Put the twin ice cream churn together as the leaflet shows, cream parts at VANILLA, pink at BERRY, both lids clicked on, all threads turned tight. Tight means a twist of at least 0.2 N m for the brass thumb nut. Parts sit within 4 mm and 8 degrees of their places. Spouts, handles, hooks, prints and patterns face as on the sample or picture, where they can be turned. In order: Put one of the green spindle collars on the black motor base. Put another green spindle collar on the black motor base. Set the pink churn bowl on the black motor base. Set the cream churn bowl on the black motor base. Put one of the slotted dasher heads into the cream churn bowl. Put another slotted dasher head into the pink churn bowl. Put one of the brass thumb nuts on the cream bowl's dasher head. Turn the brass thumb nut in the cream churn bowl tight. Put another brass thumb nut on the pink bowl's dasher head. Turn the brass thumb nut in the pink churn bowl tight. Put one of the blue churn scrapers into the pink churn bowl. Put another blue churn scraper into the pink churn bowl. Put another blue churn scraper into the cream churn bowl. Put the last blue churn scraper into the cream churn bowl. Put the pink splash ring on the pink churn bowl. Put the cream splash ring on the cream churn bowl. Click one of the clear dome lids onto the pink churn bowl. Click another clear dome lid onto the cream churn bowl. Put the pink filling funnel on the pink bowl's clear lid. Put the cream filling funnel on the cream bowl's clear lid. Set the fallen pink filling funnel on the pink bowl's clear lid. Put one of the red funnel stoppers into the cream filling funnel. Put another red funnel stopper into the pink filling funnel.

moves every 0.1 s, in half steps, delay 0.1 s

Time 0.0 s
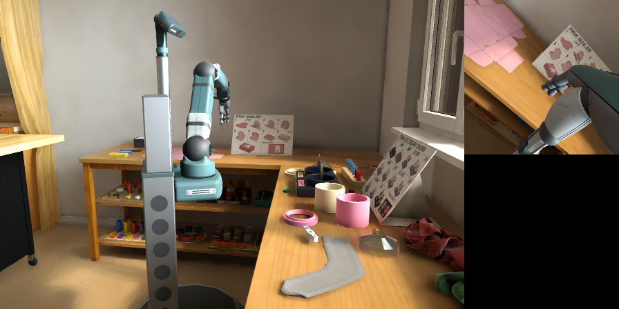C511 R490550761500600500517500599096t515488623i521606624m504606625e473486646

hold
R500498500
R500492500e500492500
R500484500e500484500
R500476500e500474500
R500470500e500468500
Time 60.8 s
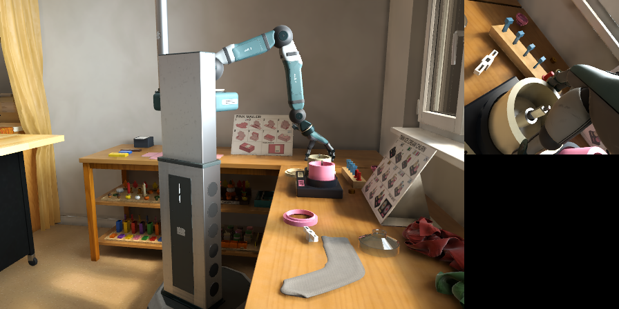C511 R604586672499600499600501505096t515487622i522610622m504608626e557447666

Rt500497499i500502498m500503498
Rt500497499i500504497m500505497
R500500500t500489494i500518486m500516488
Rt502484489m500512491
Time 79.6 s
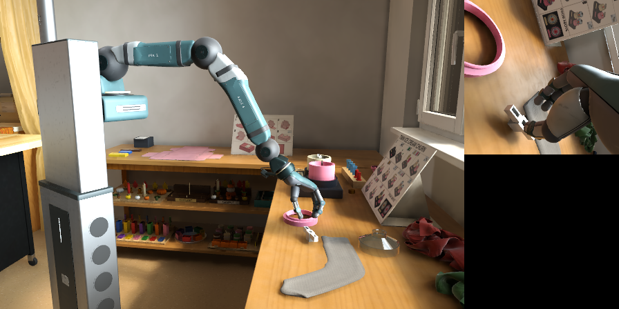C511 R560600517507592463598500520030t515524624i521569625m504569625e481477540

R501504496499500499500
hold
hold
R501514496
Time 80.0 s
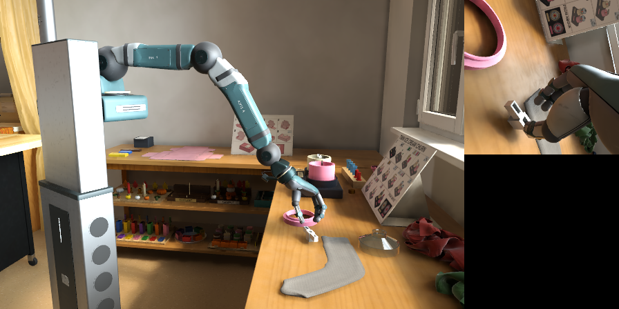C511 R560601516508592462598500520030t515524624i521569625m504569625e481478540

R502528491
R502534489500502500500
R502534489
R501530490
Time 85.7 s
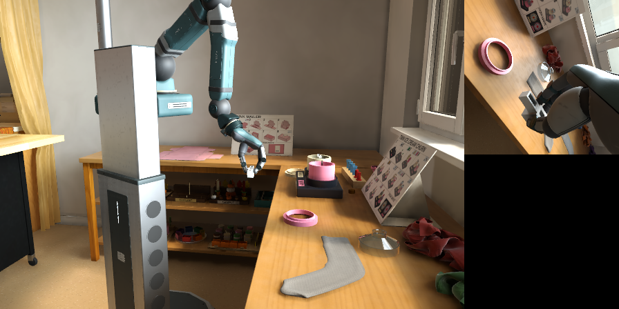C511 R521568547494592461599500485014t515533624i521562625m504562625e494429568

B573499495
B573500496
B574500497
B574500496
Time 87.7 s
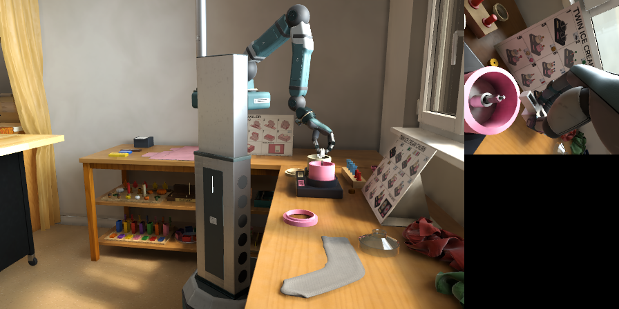C511 R597568625492592462598500480014t515533624i521562625m504562625e571429648

hold
R502504518501496499500
R509508538501492499500
R511508545501492499500
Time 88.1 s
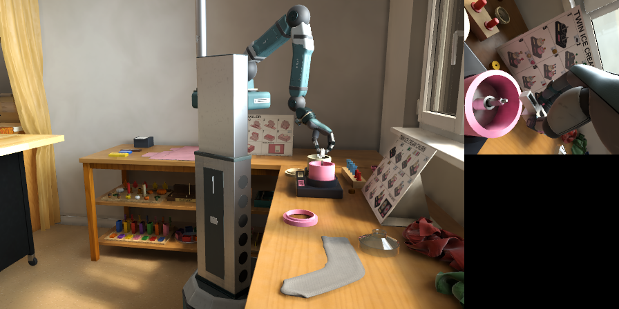C511 R598568629494592462599500483014t515533624i521562625m504562625e573430650

R508508539501492499500
R504506522
R503502508
hold
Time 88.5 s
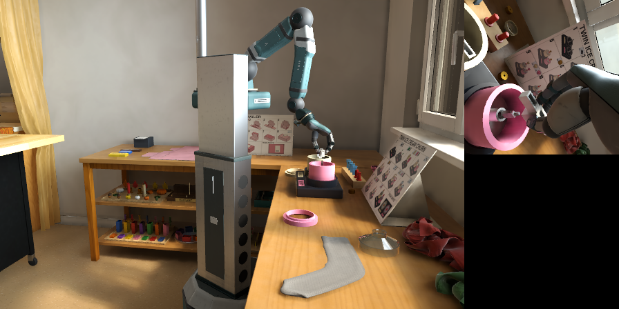C511 R599570634496593462599499487014t515533624i521562625m504562625e575432652

hold
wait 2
R501514501
R501528501
R501530501499500499500
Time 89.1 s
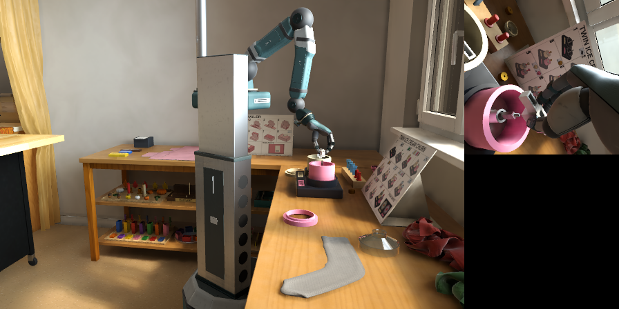C511 R599572634496593462599499487014t515533624i521562625m504562625e577435651

R499528501
R499534501
R500542500
R500538500
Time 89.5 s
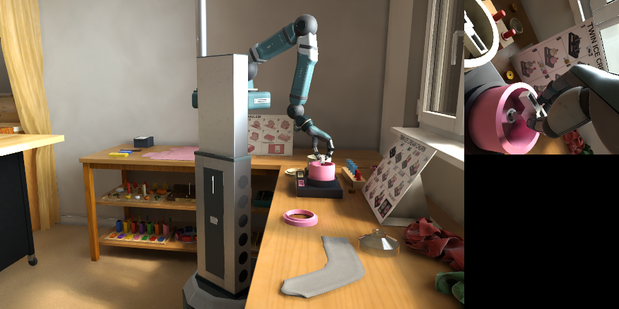C511 R599579635497592462599498487014t515533624i521562625m504562625e581443648

R500528500
R500514500
hold
Rt500515495i500489496
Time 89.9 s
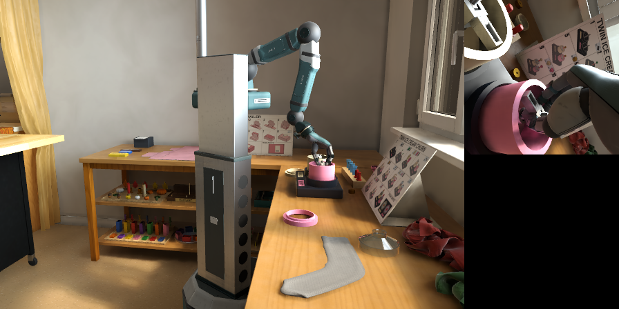C511 R599584634497592462599498487014t515533624i521562625m504562625e583447647

hold
Rt500511497i500492497m501496499
Rt500504499i500497499m500499500
Rt500499500i499501500m500501500
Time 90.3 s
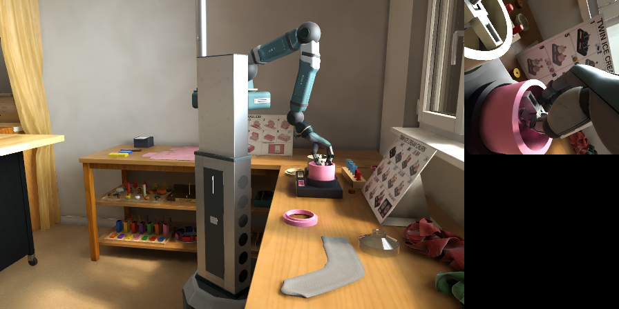C511 R599584634497592462599498487014t515532624i521561625m504562625e583447647

Rt500497500i499503500m499503500
Rt500495500i499505500m500505500
Rt500493500i500507500m500507500
Rm501505500
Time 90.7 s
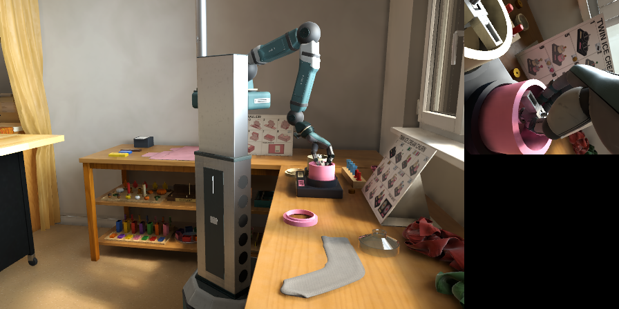C511 R599584634497592462599498487022t515528624i520565625m503566625e583447647

Rt500497500i501503500
hold
hold
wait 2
R503474503t500489500i500511500m500511500
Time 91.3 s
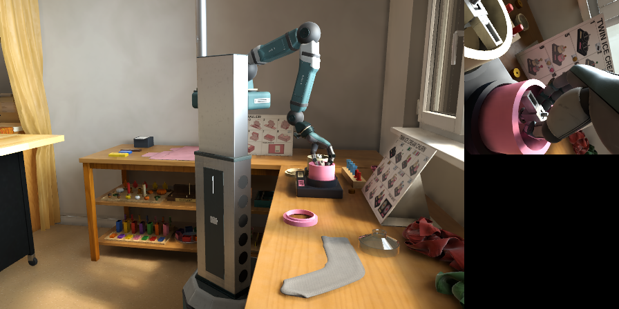C511 R599584634497592462599498487030t515524624i521570625m504570625e583447647

R509450505503500500500t500477500i500523500m500523500
R531444517508500500500t500475500i500525500m500525500
R553454531513498501500
R576474544517496499500
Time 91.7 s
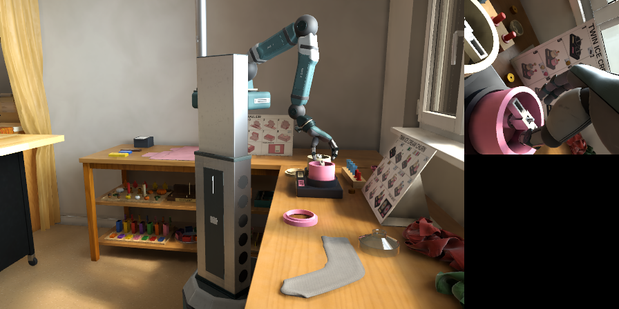C511 R603575637497594466599499487075t515502625i521593626m504592626e579435654

R591494555520498499500
R594510560520498502500
R593518565520498502500
R587528568519500503500
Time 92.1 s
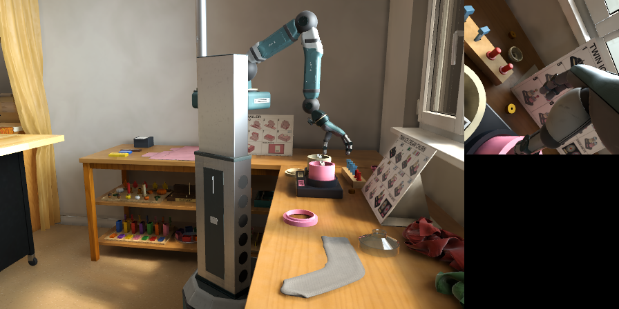C511 R621574649496598479599501489084t515497624i521596625m504596626e585435665

R584536571519500503500
R582544571517502505500
R576550568516502503500
R570558566513502504500
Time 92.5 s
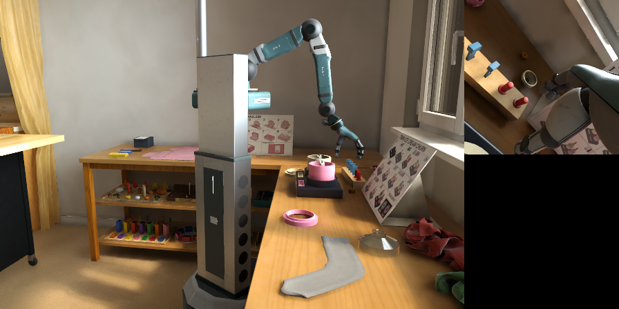C511 R639583664492599492599507489084t515497624i521596625m504596626e593445674

R560564562513502504500
R545560549509502502500
R530548532504502501500
R514528518503500500500
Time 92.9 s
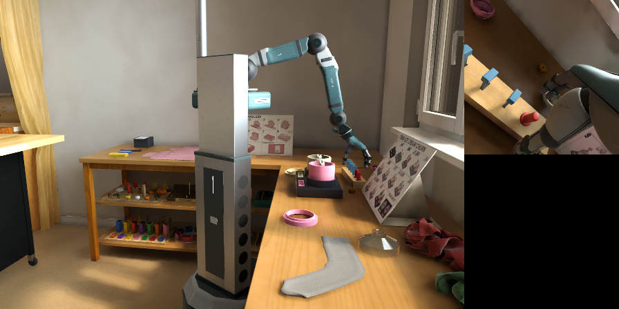C511 R650595675489599500599511488084t515497624i521596625m504596626e599458679

hold
hold
hold
R500518500
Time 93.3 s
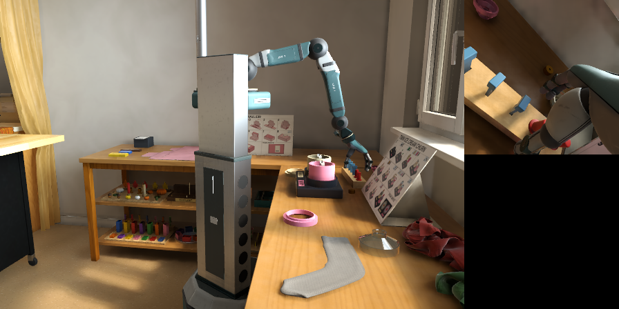C511 R651598677489599500599511488084t515497624i521596625m504596626e599459680

R500536500
R500544500
R501540499
R500536500
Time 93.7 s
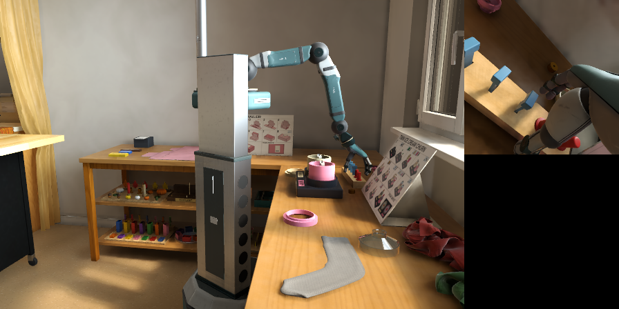C511 R651605677489599500599511488084t515497624i521596625m504596626e601467680

R499530499
R500518500
hold
R500500500
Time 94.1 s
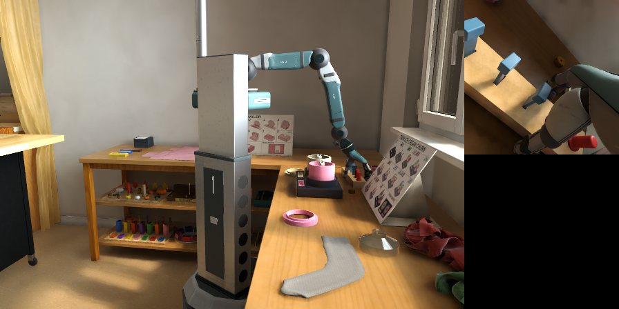C511 R651610677489599500599511488084t515497624i521596625m504596626e602471680

hold
Rt500504500i500495500m500496500
hold
Rt500504500i500495500m500496500
Rt500504500i500495500m500495500
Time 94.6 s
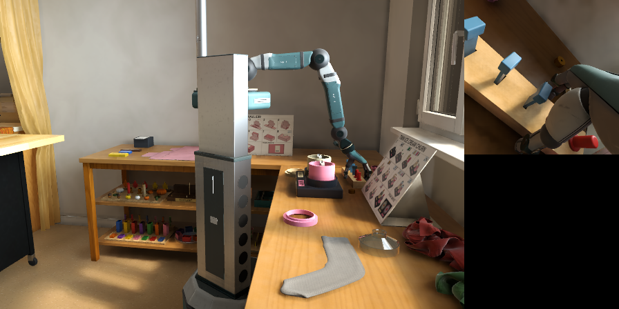C511 R651610676489599500599510488076t515501625i521592625m504593626e602471680

Rt500504500i500495500m500495500
Rt500504500i500495500m500495500
Rt500504500i500495500m500495500
Rt500504500i500495500m500495500
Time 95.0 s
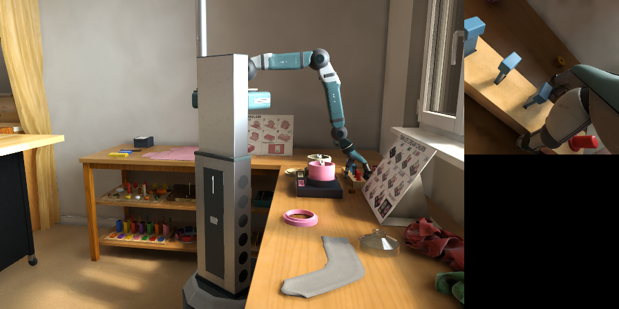C511 R651610676489599500599510488066t515506625i521586625m504587626e602471680

Rt500504500i500495500m500495500
Rt500504500i500495500m500495500
Rt500504500i500499500m500495500
Rt500499500m500499500
Rt500508499i500494499m500498499
Rt501518499i500488499m500495499
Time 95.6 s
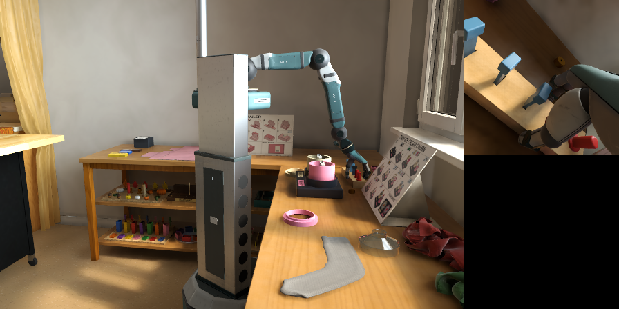C511 R651610676490599500599510488056t515511624i521581625m504582625e602471680

Rt502525497i499484498m500492498
Rm500492498
R500500500500502500500t501524496i499482497m500489498
R500500500503504500500
R499500499503506500500
R499500499503506500500t503525496i500483498m500490498
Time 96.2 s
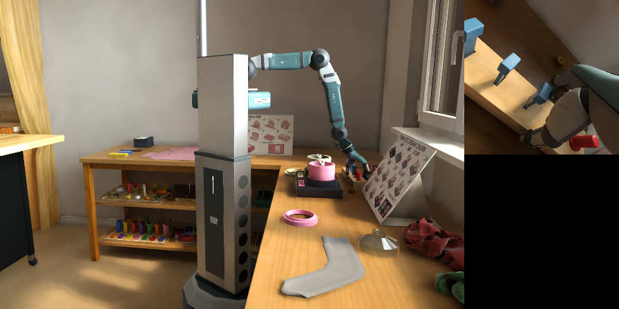C511 R651610677490599502598510486055t514511624i521580625m504581625e602471679

R497500497503506500500
R497500497503506500500
R497500497503506500500
R499500499504508498500
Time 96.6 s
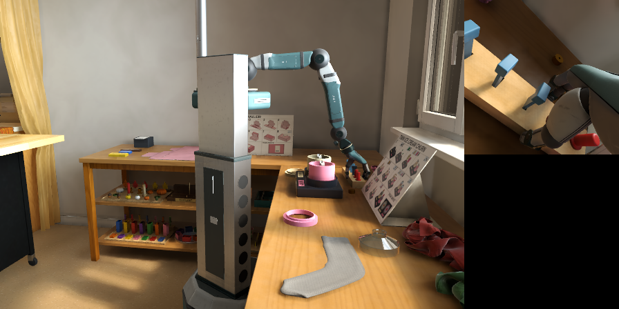C511 R651610677490599504598510482055t514511624i522580625m504581625e602471679

R499500499504508498500
R497500497503508500500
R497500497504508501500
R497500497503508500500t506525496
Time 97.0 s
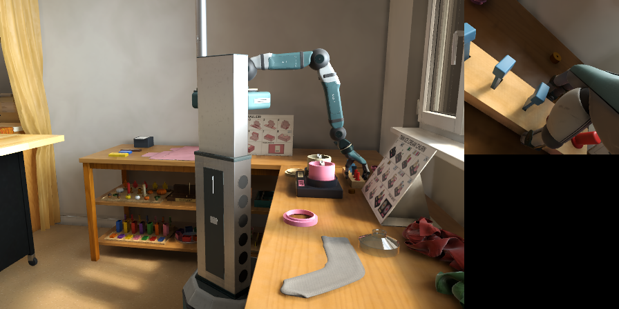C511 R651610677491599508597510478055t512511624i522580625m504581625e601471679

R497500497504508498500
R497500497504508498500
R498500496503508500500
R498500496503508500500t508526496
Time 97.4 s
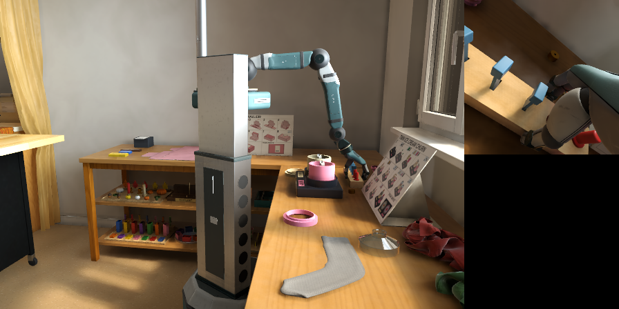C511 R650610677493599511596510473055t513510624i522579625m505581625e601471679

R498500496503508500500
R497500497504508498500
R497500497504508498500
R497500497503508500500
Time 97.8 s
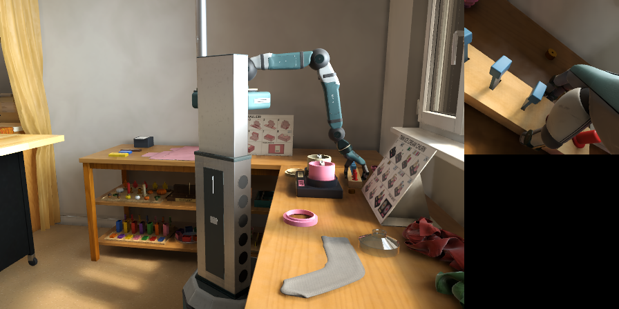C511 R650610677494599513595510469055t515510624i522580626m504581625e601471678

R497500497504508501500
R497500497504508498500
R497500497504508498500
R499500499504508498500
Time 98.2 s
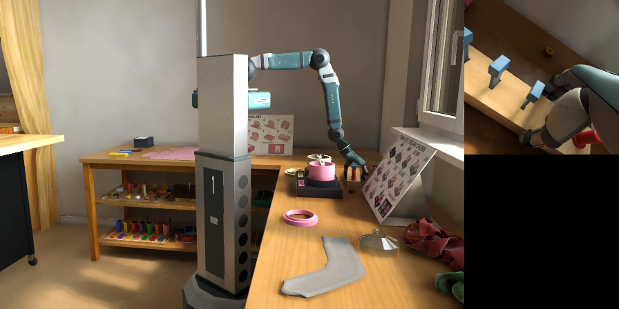C511 R649610677496599516593510465055t515510624i522580626m504581625e601471678

R499500499504508498500
R497500497504508498500
R497500497503508500500
R497500497504508501500
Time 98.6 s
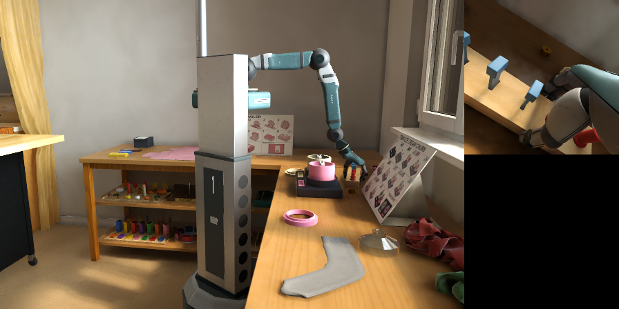C511 R649610677498598519591510461055t515510624i522580626m504581625e601471678

R499500499504508498500
R499500499504508498500
R499500499504508498500
R497500497504508498500
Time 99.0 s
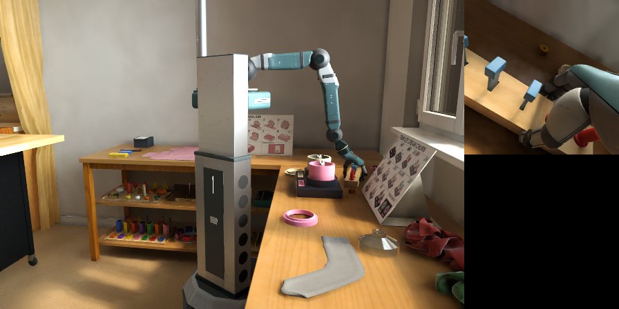C511 R649610677500598522590510457055t515510624i522579626m504581625e601471678

R497500497504508498500
R497500497504506498500
R499500499504508498500
R499500499506508500500
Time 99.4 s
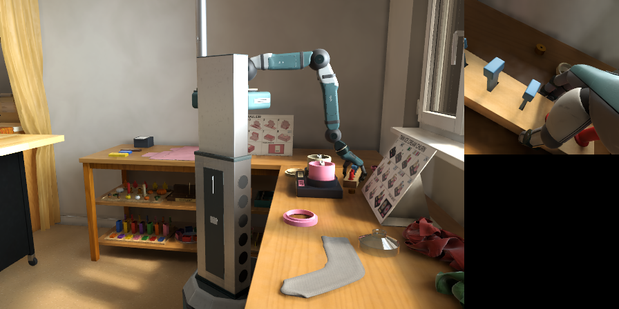C511 R648610677502597524588510453055t515510624i522579626m504581625e601471678

R497500500506508500500
R496500499504508498500
R497500497504506498500
R499500499504506498500
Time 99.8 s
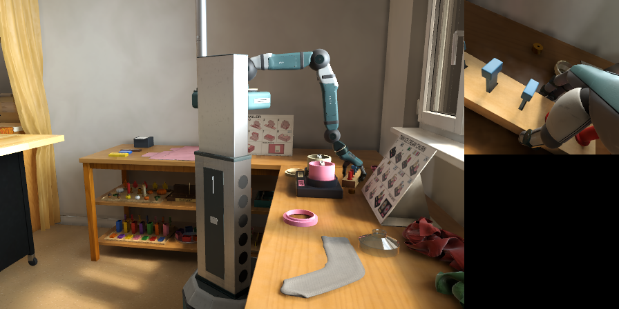C511 R648610677505596527586510449055t515510624i522579626m504581625e601471677

R499500499504506498500
R499500499504506498500
R499500499504506498500i498484497m500491499
hold
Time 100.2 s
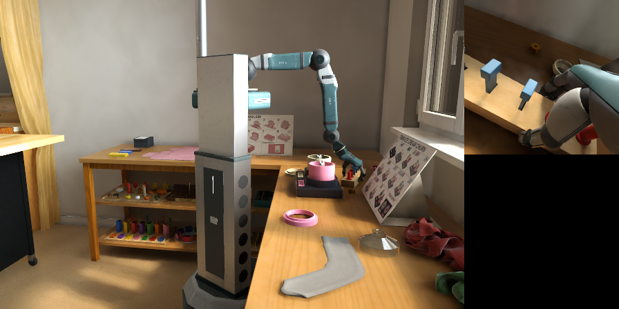C511 R648610677507595529584510446055t516510624i522579626m504581625e601472677

R499500499
R499500499501502501500
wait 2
R499500499503504500500
R497500500504506498500
R496500499504506498500
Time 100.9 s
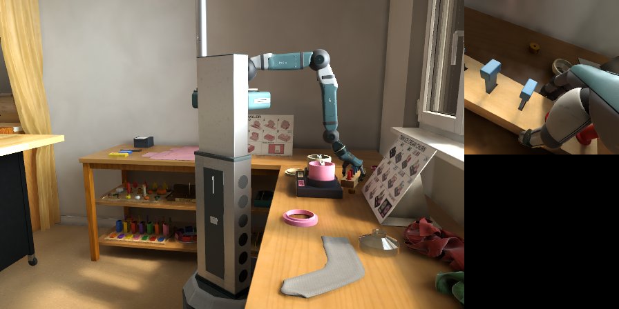C511 R648610677508595530583510445055t515510624i521579625m504581625e601472677

R497500497504506498500
R497500497504506498500
R497500497504506498500
hold
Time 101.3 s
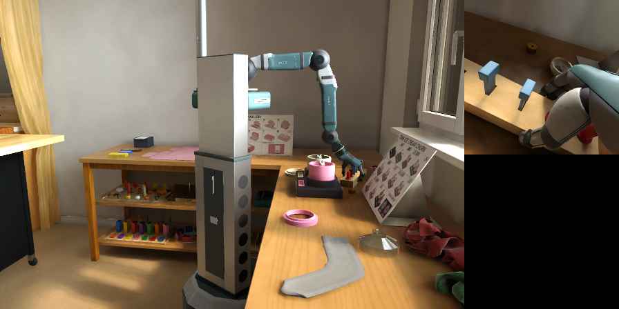C511 R647610677511594531581510443055t515510624i521579625m505581625e601472677

hold
R500500497501502501500
hold
Rt503513499i500492499m500495500
Rt500501500i500500501m500499500
Rt500498500i500502500m500502500
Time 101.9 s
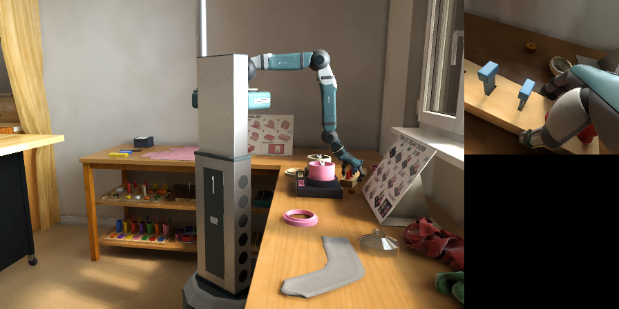C511 R647610677511594532581510442056t515510624i521580625m505581625e601472677

Rt500496500i500504500m500504500
R500500500t500491500i500512500m500511500
Rt501486500i500516500m500514500
Rt500491500i500512500m500511500
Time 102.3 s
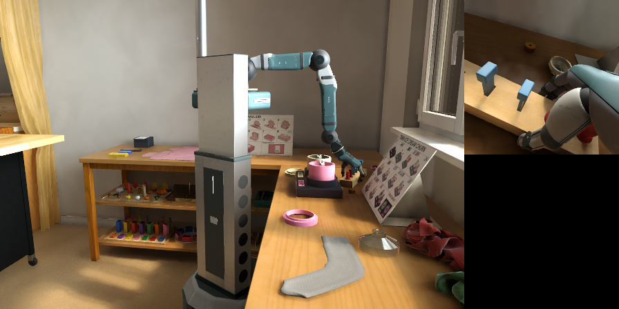C511 R647610677511594532580511441070t515503625i521588626m505589626e601472677

Rt500497500
R500490500
R500472500
R500462500
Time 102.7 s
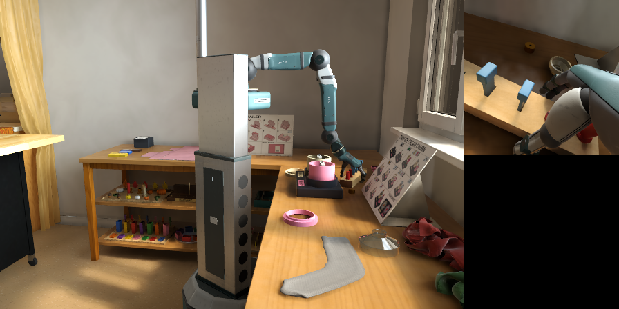C511 R647609677511594532580511441085t515497625i521597626m505597626e601469677

R499462499
R500470500
hold
hold
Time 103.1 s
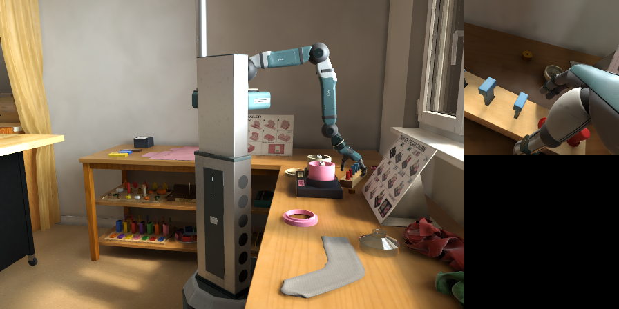C511 R647602677511594532580511441085t515497625i521597626m505597626e600464677

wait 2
Rm500499500
Rt500498500i498503500m499486498
Rt500495499i496506499m500460482
Rt500492499i495508498m501453463
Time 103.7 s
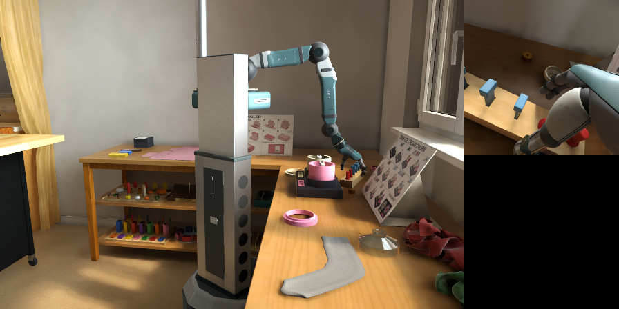C511 R647602677511594532580511441083t515496625i520599626m504589625e600464677

Rt500493499i496506498m502464453
hold
hold
Rm500499495
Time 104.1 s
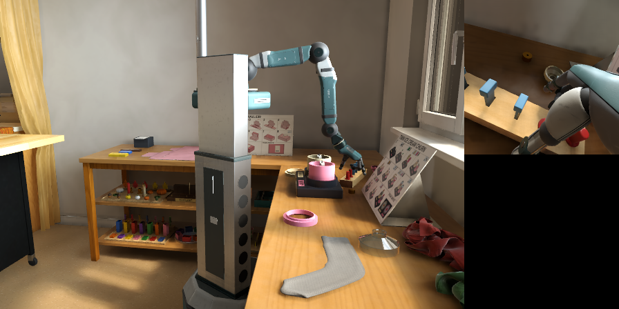C511 R647602677511594532580511441072t515489623i516606624m506544577e600464677

hold
R506486500t500516501i499488501
R515462498497496500500
R534446495492488500500t500514501i500487501
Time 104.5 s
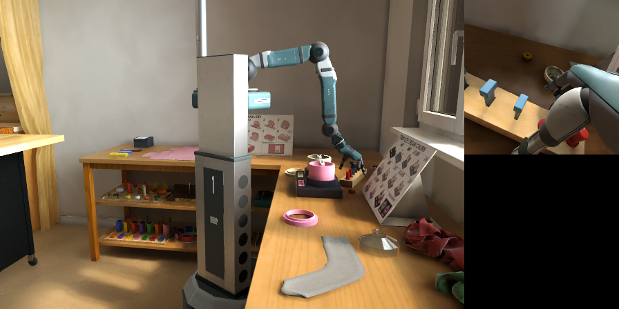C511 R648600677511594532580511442060t515496624i515599625m506544574e599461677

R555442493487482502500t500511500i500487500
R577456492485476502500t500513500i500486500
R589484491482472502500t500512500i500488500
R594510491480470501500t500503500i500497500
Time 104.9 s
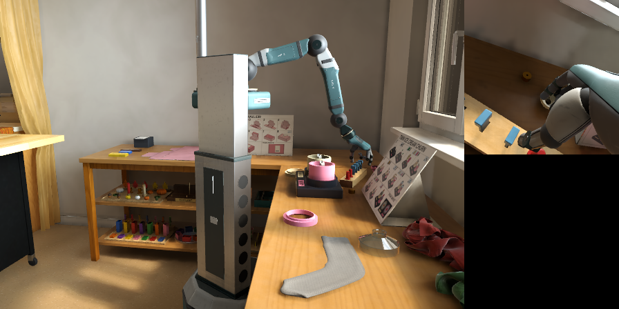C511 R661590675506597524588506453036t515512625i515582625m506544574e599457678

R596528489480470501500t501509499i501491500m500500498
R596538489480470501500t500502500i500497500m501500500
R594546488479470500500t500498500i500499500
R584546490482474500500t500499500i500501500m500500501
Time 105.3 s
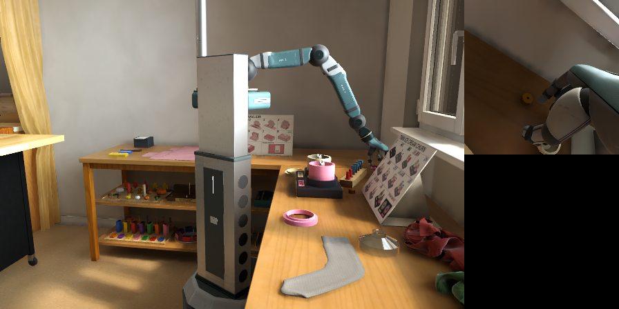C511 R681596673500600510596502474026t515518624i515576625m506544574e602475679

R563536492486480498500
R539522495491488498500
R515510498496494499500
hold
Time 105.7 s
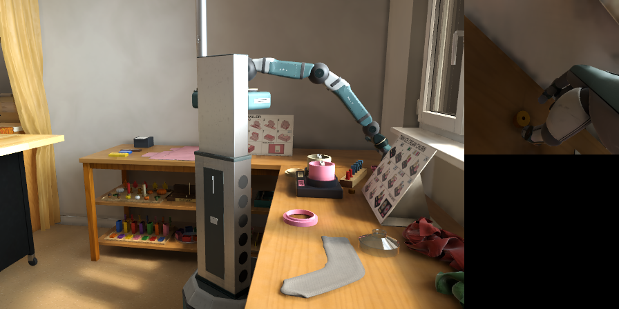C511 R693603671499600501599501486028t515517624i515577625m506544574e602488680

R500502500
hold
hold
hold
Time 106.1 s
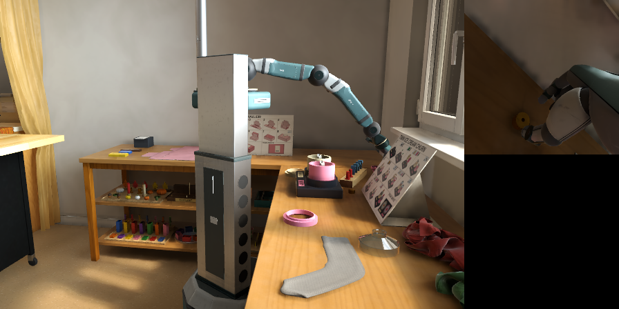C511 R693603671500600500599500486028t515517624i515577625m506544574e602489680

R500514500
R500528500
R499536501
R499534501
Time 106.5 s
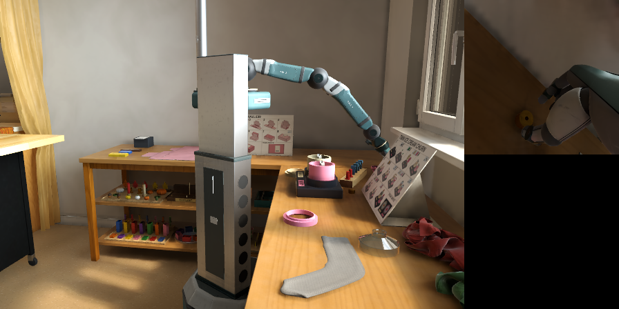C511 R693608671500600500599501486028t515517624i515577625m506544574e601494680

R500532500
R500526500
R500514500
R500504500
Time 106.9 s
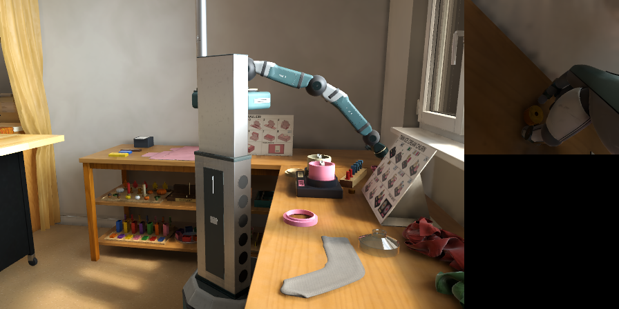C511 R693613671499600500599501486028t515517624i515577625m506544574e600501680

R500500500
hold
Rt500505500i500495500
hold
hold
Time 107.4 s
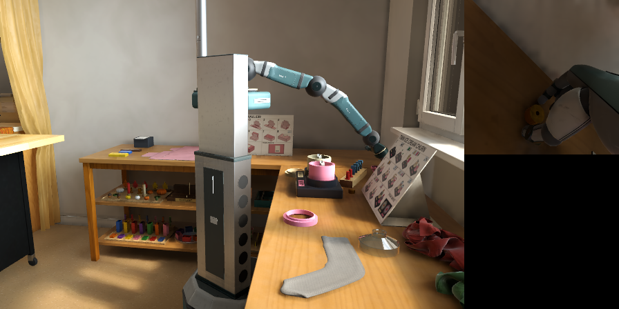C511 R693613671500600500599500486023t515521624i515573625m506544574e600501680

Rt500504500i500495500
hold
Rt500503500i500496500
Rt500504500i500495500
